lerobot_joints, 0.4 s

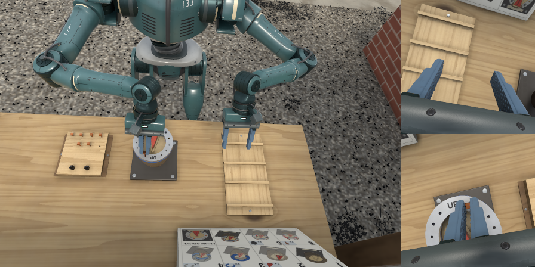R joints 79 21 -76 96 -123 97 70, 528 -59 183, 39 -6 -92, -1 -100 6, 8. L joints 64 55 -60 118 -125 86 56, 504 236 189, 52 0 -86, 1 -100 1, 70. Torso joints 438. Base. Camera 896 26 913, -51 11 -85, 3 99 11
{"right_j1.pos": 79.0, "right_j2.pos": 21.2, "right_j3.pos": -76.2, "right_j4.pos": 96.2, "right_j5.pos": -122.5, "right_j6.pos": 96.6, "right_j7.pos": 69.6, "right_grip.pos": 7, "left_j1.pos": 63.6, "left_j2.pos": 55.2, "left_j3.pos": -59.7, "left_j4.pos": 118.4, "left_j5.pos": -125.5, "left_j6.pos": 86.5, "left_j7.pos": 56.2, "left_grip.pos": 64, "t1.pos": 438.5, "forward.pos": 0.0, "left.pos": 0.0, "turn_left.pos": 0.0}

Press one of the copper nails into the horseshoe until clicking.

{"right_j1.pos": 77.9, "right_j2.pos": 21.3, "right_j3.pos": -77.0, "right_j4.pos": 96.2, "right_j5.pos": -123.5, "right_j6.pos": 95.5, "right_j7.pos": 69.8, "right_grip.pos": 0, "left_j1.pos": 63.6, "left_j2.pos": 55.2, "left_j3.pos": -59.7, "left_j4.pos": 118.4, "left_j5.pos": -125.5, "left_j6.pos": 86.5, "left_j7.pos": 56.1, "left_grip.pos": 64, "t1.pos": 438.5, "forward.pos": -0.2, "left.pos": 0.0, "turn_left.pos": 0.0}
